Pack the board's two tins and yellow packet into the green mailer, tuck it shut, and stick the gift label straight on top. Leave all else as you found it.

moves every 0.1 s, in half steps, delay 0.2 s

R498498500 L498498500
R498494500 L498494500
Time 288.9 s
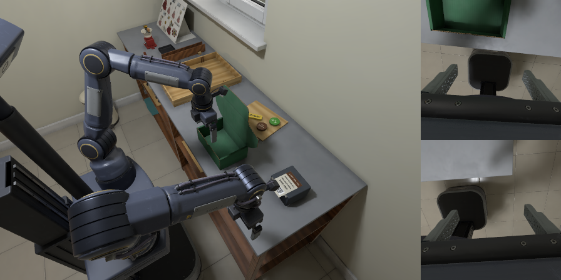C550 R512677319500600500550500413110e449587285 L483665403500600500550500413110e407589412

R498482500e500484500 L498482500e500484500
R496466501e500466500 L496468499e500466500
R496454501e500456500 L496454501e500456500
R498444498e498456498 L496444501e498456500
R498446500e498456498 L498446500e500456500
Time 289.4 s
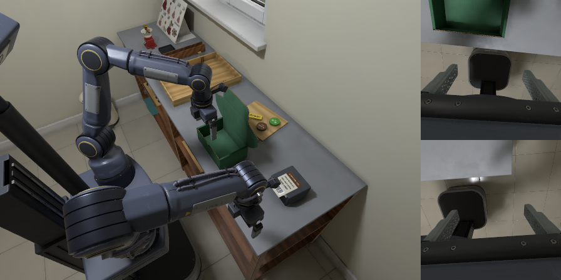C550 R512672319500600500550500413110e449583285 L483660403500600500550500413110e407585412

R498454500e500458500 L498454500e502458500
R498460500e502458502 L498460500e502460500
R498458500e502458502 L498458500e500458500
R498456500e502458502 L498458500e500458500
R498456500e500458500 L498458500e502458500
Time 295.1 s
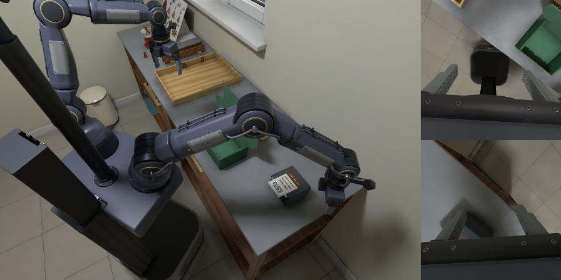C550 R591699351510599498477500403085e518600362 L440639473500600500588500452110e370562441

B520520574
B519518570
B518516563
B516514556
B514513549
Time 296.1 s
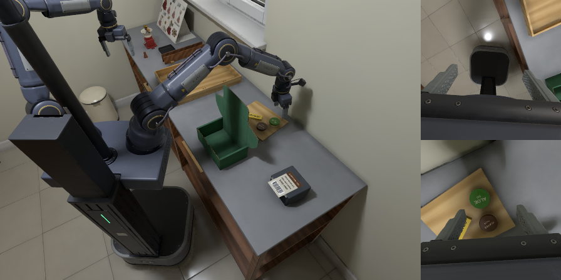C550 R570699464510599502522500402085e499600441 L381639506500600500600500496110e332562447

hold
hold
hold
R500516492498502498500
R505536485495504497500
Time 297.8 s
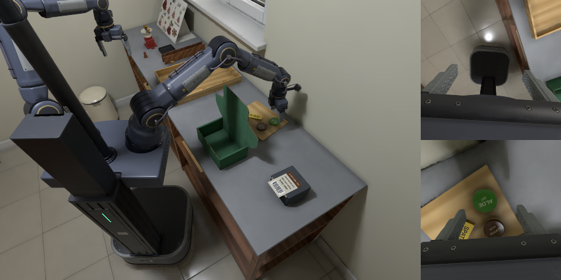C550 R569708466510599502522500402085e501606444 L378639507500600500600500498110e330562447

R498506509500498500500
R496516519
R498530519
R500540508
R500548500
R502548498
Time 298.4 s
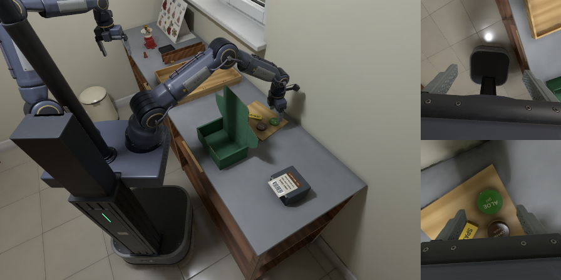C550 R569712469510599502523500403085e501609446 L378639507500600500600500498110e330562447

R502542498
R500534500
R500518500
hold
hold
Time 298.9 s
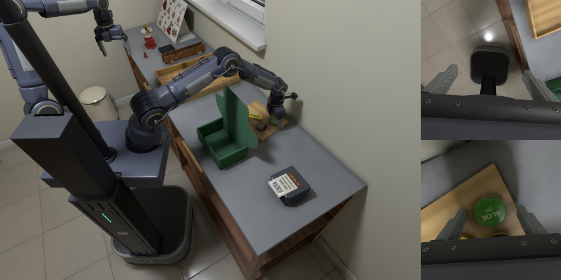C550 R569724469510599502523500403085e504618447 L378639507500600500600500498110e330562447

R498496498500500500460
R498498498500500500460
R498498498500500500460
R498498498500500500460
R498496498500500500460
R500496498502500500460
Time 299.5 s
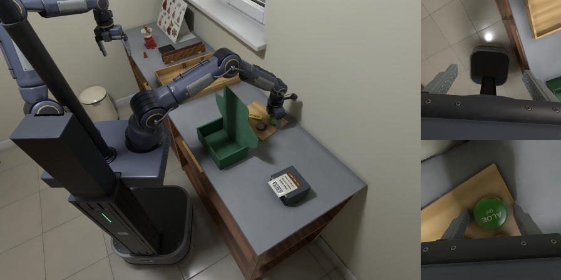C550 R569725469510599502523500403067e504619448 L378639507500600500600500498110e330562447

R500494498502500498490
R497476497500500498490
R497452497500500500490
R498426490
R499412478
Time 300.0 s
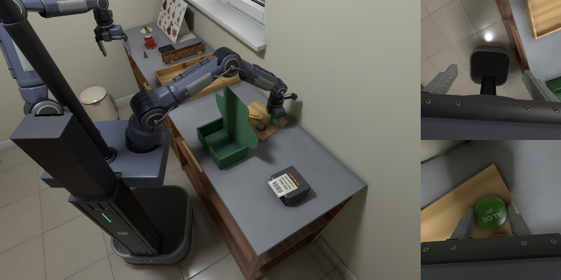C550 R570724469511599502523500403054e504617447 L378639507500600500600500498110e330562447

R497422443500502502500
R496440411498506502500
R493454391499510504500
R491462389499512506500
R489466390500512510500
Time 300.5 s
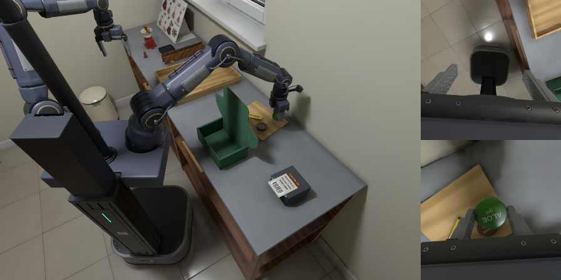C550 R569705458510599502521500402054e501602440 L378639507500600500600500498110e330562447

R487468388500512510500
R482470385500514510500
R476472388501514512500
R472472387501514512500
R468474388500514510500
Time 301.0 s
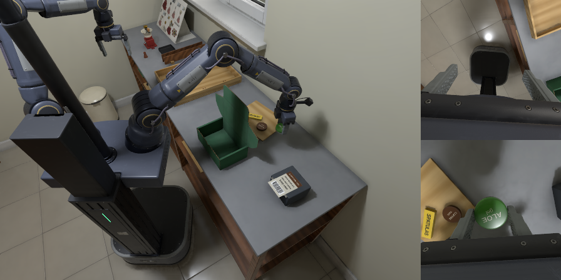C550 R567697429503600502509502400054e500593427 L378639507500600500600500498110e331562447

R461476394500514508500
R453476394497514507500
R445478402497512505500
R435480406498510502500
R423482413498510500500
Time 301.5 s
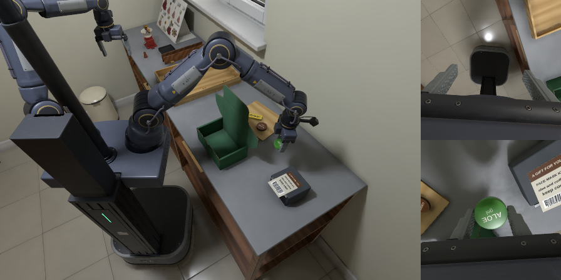C550 R558690400494600502496502400054e498588416 L378639507500600500600500498110e331562447

R411484426498512498500
R400490449497512495500
R396496475496510493500
R397506507496508493500
R404514538498508492500
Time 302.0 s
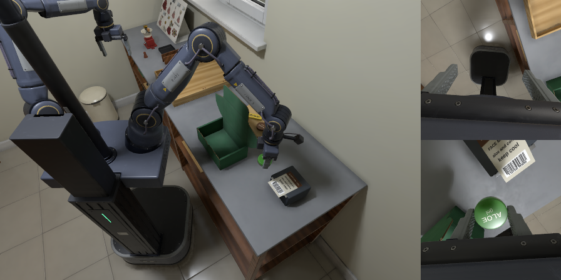C550 R536687380496600501486500401054e488576410 L378639507500600500600500498110e331562447

R419522566498508490500
R437526584498508490500
R451532598500508490500
R459534600500508492500
R467538600501508494500
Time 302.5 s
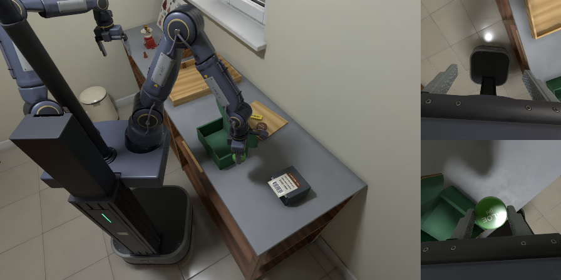C550 R514691392504600498479499402054e474566411 L378639507500600500600500498110e331562447

R474540594499508494500
R482538574499506496500
R488532548502504498500
R493520522
hold
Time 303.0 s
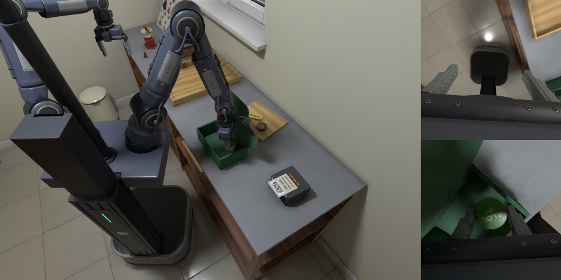C550 R506702417510599496472499404054e477569421 L378639507500600500600500498110e331562447

hold
hold
R498518500
R498538502
R498550502
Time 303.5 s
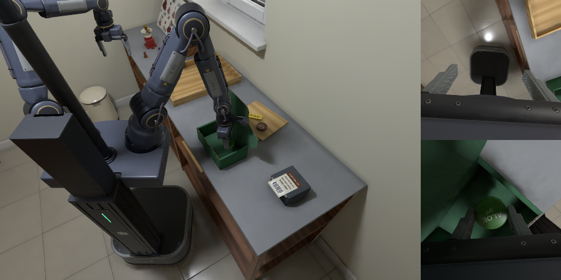C550 R506705420510599497471500404054e479571423 L378639507500600500600500498110e331562447

R499552504
R497550503
R497544503500500500500
R498538502
R498532502500500500512
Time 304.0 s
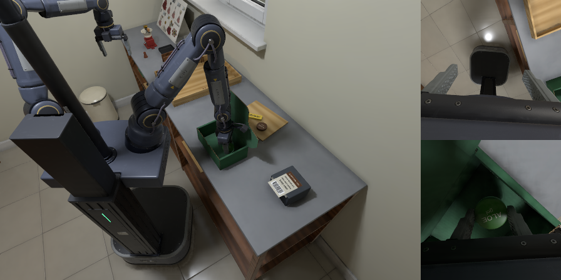C550 R506717421510599497471500404054e491581425 L378639507500600500600500498110e331562447

R498528500
R498522500
R498512500
hold
R498498498
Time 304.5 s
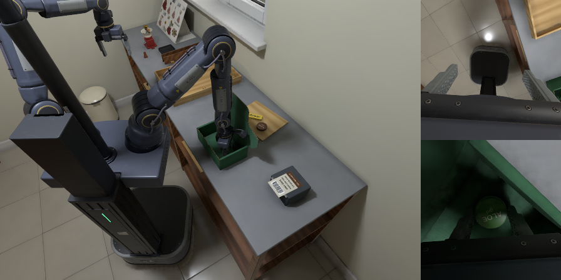C550 R506726422510599497471500404063e498589426 L378639507500600500600500498110e331562447

hold
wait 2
R498476498
R498450498
R498424498
R497408497
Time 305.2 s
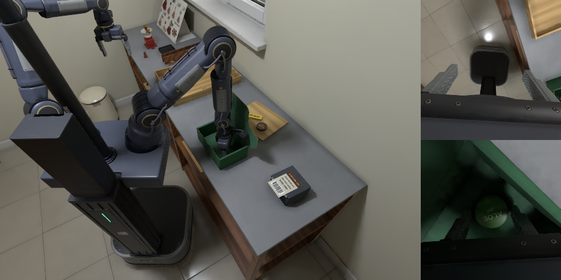C550 R505725422510599497471500404066e497588426 L378639507500600500600500498110e331562447

R494396485
R489392472500500502500
R486390464503498503500
R485390460503498505500
R488394464503498505500
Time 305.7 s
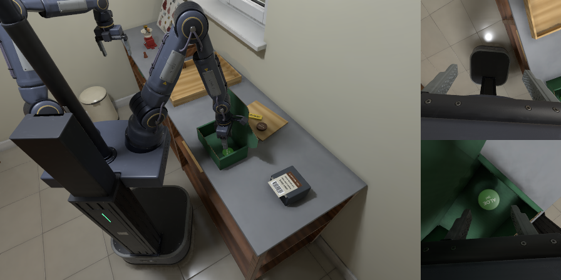C550 R505701419510599497471500404066e475568422 L378639507500600500600500498110e331562447

R492392467503496505500e396474386
R499388476501494506500
R504384491502494508500
R515388513504494507500
R526398533506492507496
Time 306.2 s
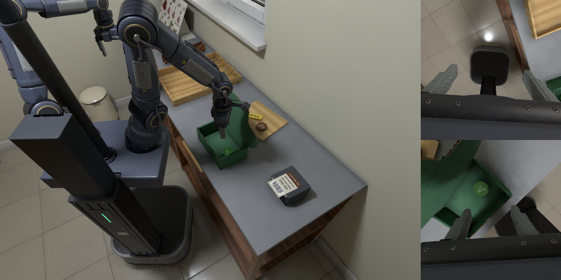C550 R502672411506600501475503403066e447557395 L378639507500600500600500498110e331562447

R538412557504494507500
R546428574504494507500
R553448588504496507500
R557466596503498505500
R555490596
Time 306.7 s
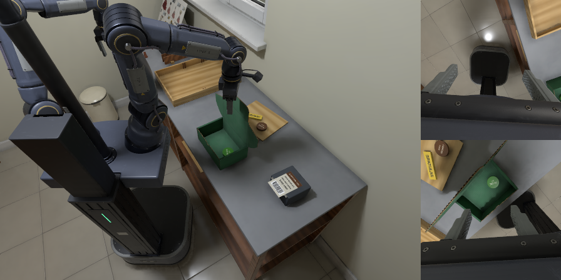C550 R510647422499600505480505402064e444558391 L378639507500600500600500498110e331562447

R553508597500500502500
R552530593500502500500
R549548587500504500500
R545566578500506498500
R540578569499508496500
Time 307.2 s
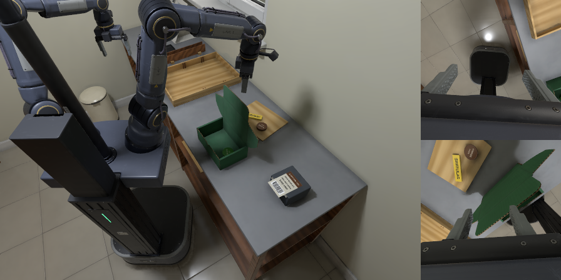C550 R525646447495600506480505402062e461560411 L378639507500600500600500498110e331562447

R535590562497510497500
R529594555497510497500
R525600548497510495500
R524604542497510495500
R523604536497508497500
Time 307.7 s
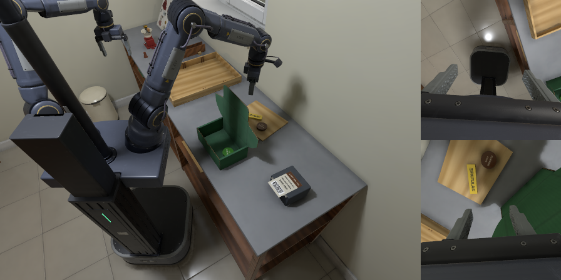C550 R535667466497600503473502404062e475571432 L378639507500600500600500498110e331562447

R520606532497508497500
R517608531
R514604526500504498500
R508584517500504498500
R504562509
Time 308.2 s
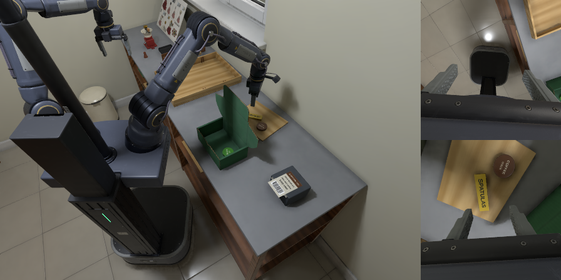C550 R541696476499600500466500406062e486588448 L378639507500600500600500498110e330562447

R501532504 L497498497
hold
hold
hold
R498514500
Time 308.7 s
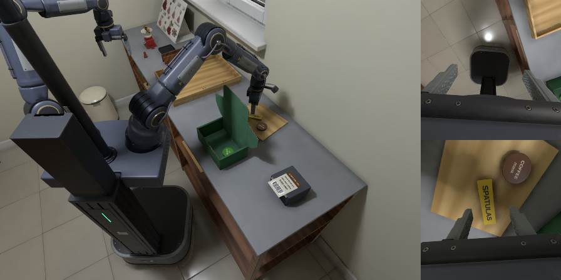C550 R542710479500600500464500407062e490598453 L378639507500600500600500498110e330562447

R497530503
R495544505
R495546507
R495542505500498500500
R497536503
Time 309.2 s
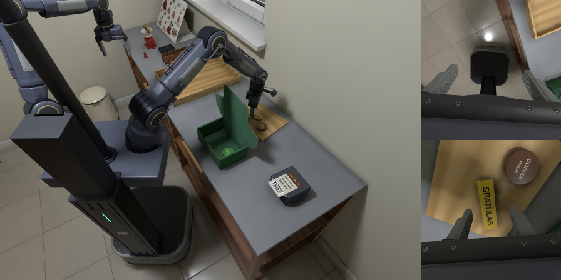C550 R542717480500600500464500407062e492602455 L378639507500600500600500498110e331562447

R497530503
R497522503
R496512501
hold
hold
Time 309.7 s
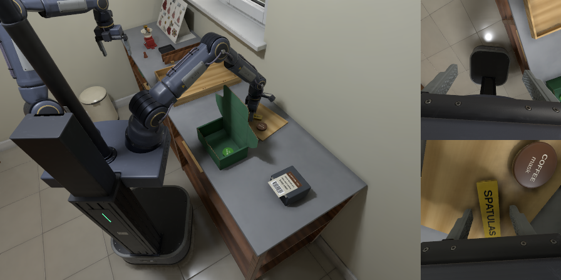C550 R541726482500600500465499406062e494609458 L378639507500600500600500498110e330562447

R500496498502500500460
R500498498502500500460
R498498498500500500460
R498498498500500500460
R498496498500500500460
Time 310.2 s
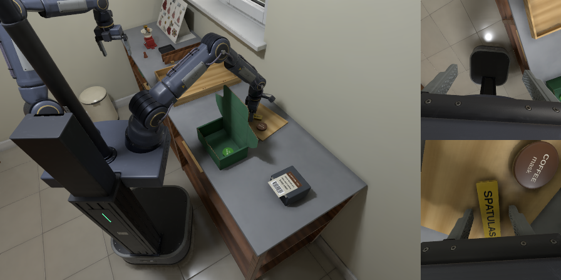C550 R541726481500600500465500406052e494609457 L378639507500600500600500498110e330562447

R500496498500500500469
R500494498
R498478498
R498456498
R496430501
